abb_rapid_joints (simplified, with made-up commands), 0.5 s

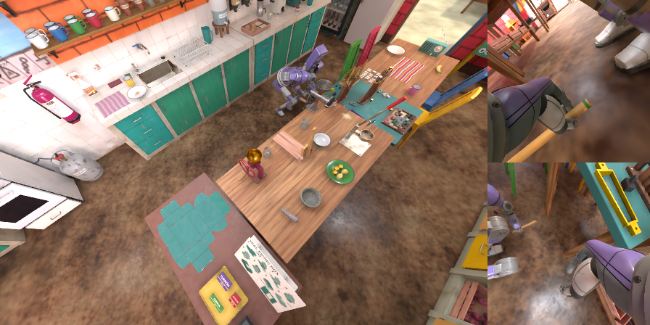R joints 32 126 42 130 128 -76 18, 402 -200 726, -40 -31 -87, 68 54 -50, 14, tips 15 26 124, 15 68 125, 6 44 74, -10 40 66. L joints 28 36 -32 68 99 -34 -118, 243 227 77, -1 0 -100, -21 98 0, 14, tips 16 -32 124, 21 -62 125, 4 -61 125, -13 -58 121. Torso joints 11. Base. Camera 1281 -1769 2131, -39 25 -89, 62 79 -5
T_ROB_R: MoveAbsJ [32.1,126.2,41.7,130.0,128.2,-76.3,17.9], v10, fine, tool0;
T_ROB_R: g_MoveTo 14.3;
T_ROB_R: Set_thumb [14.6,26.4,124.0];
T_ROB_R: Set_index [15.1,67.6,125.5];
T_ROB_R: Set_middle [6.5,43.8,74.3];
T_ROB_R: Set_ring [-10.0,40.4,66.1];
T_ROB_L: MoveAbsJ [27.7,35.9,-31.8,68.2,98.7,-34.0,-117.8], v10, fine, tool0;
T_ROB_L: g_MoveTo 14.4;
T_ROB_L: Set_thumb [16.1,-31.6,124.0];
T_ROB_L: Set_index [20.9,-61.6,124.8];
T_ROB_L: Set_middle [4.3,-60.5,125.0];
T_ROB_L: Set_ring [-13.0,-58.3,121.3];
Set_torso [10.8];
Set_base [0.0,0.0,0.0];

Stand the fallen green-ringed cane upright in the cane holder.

T_ROB_L: MoveAbsJ [26.9,38.7,-33.3,73.1,95.2,-30.6,-108.1], v40, fine, tool0;
T_ROB_L: g_MoveTo 0.0;
T_ROB_L: Set_thumb [14.8,-50.6,117.4];
T_ROB_L: Set_index [20.4,-50.1,120.9];
T_ROB_L: Set_middle [4.2,-54.8,122.7];
T_ROB_L: Set_ring [-12.4,-56.2,120.7];
